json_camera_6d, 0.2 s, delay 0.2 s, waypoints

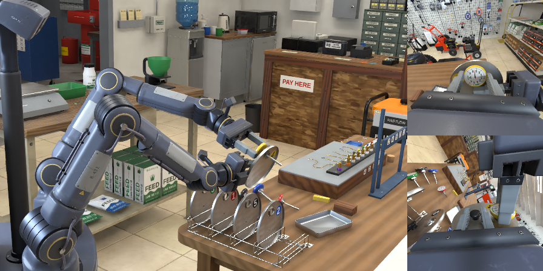R 148 97 1594, 69 -9 72, 33 -84 -43, 25. L 164 43 1573, 73 52 -44, -66 35 -66, 52. Camera 793, 3 -96 -29
{"right": {"position": [0.148, 0.097, 1.594], "rotation": [-0.639, -0.535, 0.552, 0.335, -0.840, -0.427], "gripper": 0.025}, "left": {"position": [0.164, 0.043, 1.573], "rotation": [0.190, -0.774, -0.604, -0.659, 0.355, -0.663], "gripper": 0.052}}

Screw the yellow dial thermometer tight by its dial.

{"right": {"position": [0.148, 0.096, 1.594], "rotation": [-0.642, -0.526, 0.558, 0.328, -0.846, -0.420], "gripper": 0.001}, "left": {"position": [0.164, 0.043, 1.574], "rotation": [0.118, -0.730, -0.674, -0.676, 0.438, -0.592], "gripper": 0.057}}
